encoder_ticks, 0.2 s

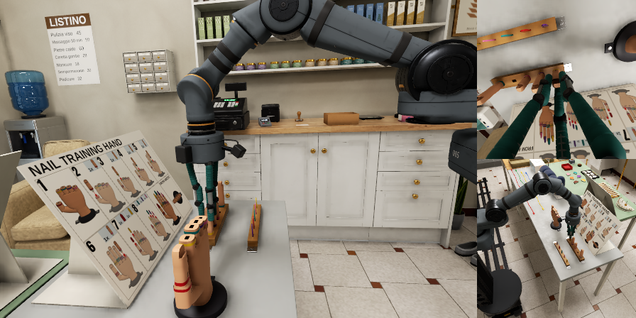R joints 0 0 56 77 -15 55 -54, 667 1 839, -1 0 -100, -63 77 0, 18. Torso joints 760. Base. Camera 409 575 1127, 28 -93 -24, -96 -28 -4
2047,2047,2686,2928,1881,2671,1439,18,760,0,0,2048

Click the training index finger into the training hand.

2047,2046,2668,2929,1875,2691,1433,9,760,0,0,2048
